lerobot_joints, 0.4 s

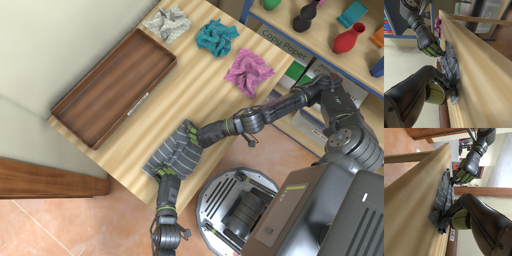R joints 22 51 -52 133 21 -42 -25, 414 -89 26, 74 2 -67, 8 99 11, 0, tips 14 43 125, 21 52 126, 5 48 126, -13 47 122, -28 49 110. L joints 22 55 -51 131 29 -34 -32, 418 102 25, 75 -7 -66, -1 99 -12, 0, tips 16 -42 123, 22 -56 125, 4 -54 125, -13 -50 122, -28 -52 110. Torso joints 380. Base. Camera 295 96 933, 14 -21 -97, -81 -59 1
{"right_j1.pos": 21.9, "right_j2.pos": 50.5, "right_j3.pos": -51.8, "right_j4.pos": 132.5, "right_j5.pos": 20.5, "right_j6.pos": -41.8, "right_j7.pos": -25.0, "right_grip.pos": 0, "right_thumb_x.pos": 13.7, "right_thumb_y.pos": 42.8, "right_thumb_z.pos": 124.8, "right_index_x.pos": 20.6, "right_index_y.pos": 51.9, "right_index_z.pos": 126.1, "right_middle_x.pos": 4.7, "right_middle_y.pos": 47.7, "right_middle_z.pos": 125.6, "right_ring_x.pos": -12.7, "right_ring_y.pos": 46.9, "right_ring_z.pos": 121.8, "right_little_x.pos": -27.5, "right_little_y.pos": 48.7, "right_little_z.pos": 109.6, "left_j1.pos": 22.1, "left_j2.pos": 54.9, "left_j3.pos": -50.9, "left_j4.pos": 130.7, "left_j5.pos": 28.9, "left_j6.pos": -34.3, "left_j7.pos": -32.0, "left_grip.pos": 0, "left_thumb_x.pos": 15.9, "left_thumb_y.pos": -42.5, "left_thumb_z.pos": 122.6, "left_index_x.pos": 21.6, "left_index_y.pos": -55.5, "left_index_z.pos": 125.1, "left_middle_x.pos": 3.6, "left_middle_y.pos": -54.2, "left_middle_z.pos": 124.8, "left_ring_x.pos": -12.9, "left_ring_y.pos": -50.1, "left_ring_z.pos": 121.9, "left_little_x.pos": -27.8, "left_little_y.pos": -51.5, "left_little_z.pos": 109.6, "t1.pos": 379.8, "forward.pos": 0.0, "left.pos": 0.0, "turn_left.pos": 0.0}

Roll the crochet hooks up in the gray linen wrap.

{"right_j1.pos": 23.7, "right_j2.pos": 50.2, "right_j3.pos": -52.1, "right_j4.pos": 130.9, "right_j5.pos": 22.8, "right_j6.pos": -41.3, "right_j7.pos": -25.7, "right_grip.pos": 0, "right_thumb_x.pos": 16.1, "right_thumb_y.pos": 59.5, "right_thumb_z.pos": 118.6, "right_index_x.pos": 20.6, "right_index_y.pos": 41.5, "right_index_z.pos": 122.0, "right_middle_x.pos": 4.9, "right_middle_y.pos": 43.6, "right_middle_z.pos": 123.5, "right_ring_x.pos": -12.7, "right_ring_y.pos": 47.4, "right_ring_z.pos": 121.7, "right_little_x.pos": -27.6, "right_little_y.pos": 48.7, "right_little_z.pos": 109.6, "left_j1.pos": 23.3, "left_j2.pos": 54.5, "left_j3.pos": -51.4, "left_j4.pos": 129.4, "left_j5.pos": 30.0, "left_j6.pos": -34.0, "left_j7.pos": -32.7, "left_grip.pos": 0, "left_thumb_x.pos": 16.0, "left_thumb_y.pos": -50.2, "left_thumb_z.pos": 119.5, "left_index_x.pos": 20.8, "left_index_y.pos": -48.2, "left_index_z.pos": 122.3, "left_middle_x.pos": 4.0, "left_middle_y.pos": -51.3, "left_middle_z.pos": 123.6, "left_ring_x.pos": -12.9, "left_ring_y.pos": -50.1, "left_ring_z.pos": 121.9, "left_little_x.pos": -27.7, "left_little_y.pos": -51.5, "left_little_z.pos": 109.6, "t1.pos": 379.8, "forward.pos": 0.1, "left.pos": 0.0, "turn_left.pos": 0.0}
